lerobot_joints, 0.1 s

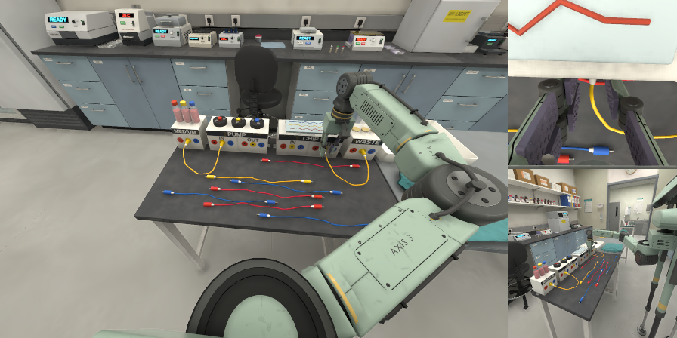R joints 63 101 -86 78 100 -96 15, 769 -235 68, 0 0 -100, 2 -100 0, 24. Torso joints 580. Base. Head 5 47. Camera 235 7 509, 68 6 -73, 9 -100 0
{"j1.pos": 63.2, "j2.pos": 100.7, "j3.pos": -85.5, "j4.pos": 78.4, "j5.pos": 99.5, "j6.pos": -96.5, "j7.pos": 14.7, "grip.pos": 20, "t1.pos": 579.8, "forward.pos": 0.0, "left.pos": 0.0, "turn_left.pos": 0.0, "pan.pos": 5.0, "tilt.pos": 47.1}

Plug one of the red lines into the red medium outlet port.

{"j1.pos": 63.7, "j2.pos": 101.3, "j3.pos": -84.2, "j4.pos": 80.4, "j5.pos": 99.9, "j6.pos": -97.6, "j7.pos": 8.4, "grip.pos": 20, "t1.pos": 580.1, "forward.pos": 0.1, "left.pos": 0.0, "turn_left.pos": 0.0, "pan.pos": 5.0, "tilt.pos": 47.1}
